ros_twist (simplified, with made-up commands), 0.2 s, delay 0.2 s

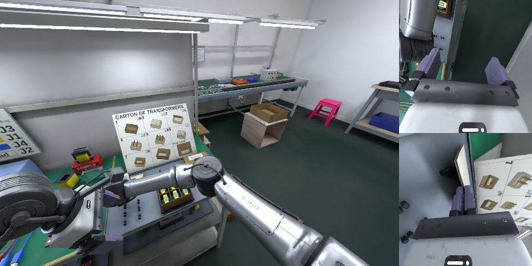R 745 -84 69, 72 -25 -64, 61 -21 76, 3. L 485 -9 254, -4 -41 -91, -97 24 -6, 94. Base. Camera 225 -61 610, 61 -57 -55, -69 -73 0

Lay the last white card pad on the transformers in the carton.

right_twist: {linear: {x: -0.010, y: 0.002, z: 0.043}, angular: {x: 0.00, y: -0.01, z: 0.00}}
right_gripper: {position: 0.005}
left_twist: {linear: {x: 0.000, y: 0.000, z: 0.000}, angular: {x: 0.00, y: 0.00, z: 0.00}}
left_gripper: {position: 0.094}
cmd_vel: {linear: {x: 0.000, y: 0.000}, angular: {z: 0.00}}
